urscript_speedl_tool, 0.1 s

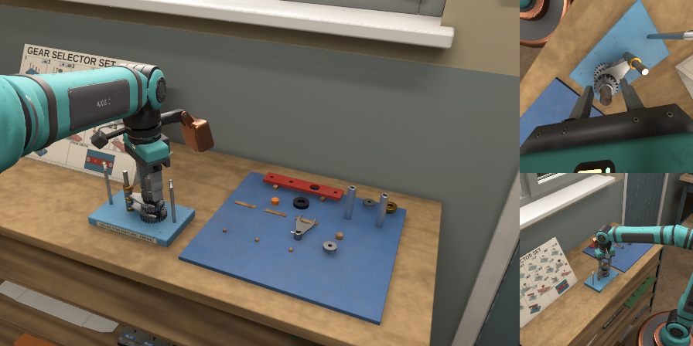R -214 526 786, 0 100 0, -62 0 79, 48. Base. Camera 619, 1 52 85, 100 -3 0

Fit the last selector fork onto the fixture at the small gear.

speedl(in_tool([0.000, -0.004, -0.168, 0.00, 0.00, 0.00]), a=5)
rq_move(125)
set_base([0.000, 0.000, 0.00])
